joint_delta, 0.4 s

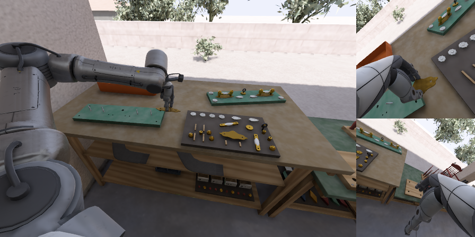R joints 16 136 -14 127 109 -36 36, 501 -451 255, 0 0 -100, 100 0 0, 104, tips 9 -10 133, 25 112 135, 7 113 135, -11 113 131. L joints 79 86 -79 125 69 -73 83, 599 362 104, -15 -6 -99, -92 -36 16, 31, tips 15 -26 134, 26 -71 135, 7 -75 134, -11 -46 60. Torso joints 573. Base. Head 29 39. Camera 129 42 483, 68 38 -63, 49 -87 0

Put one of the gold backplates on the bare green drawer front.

R498500500500498501501500 L441629505502491593408485t501486497i498509497m500505498r500500500 B500500500 E499500
